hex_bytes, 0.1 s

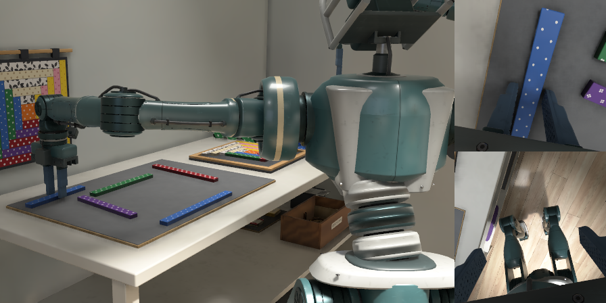R 361 108 1433, 0 100 0, 100 0 2, 110. L -417 393 1253, -1 100 1, 87 1 -49, 30. Base. Camera 419, 0 22 97, 100 -1 0

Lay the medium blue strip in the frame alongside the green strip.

800800800800800800000800801806800800800D8F800800800
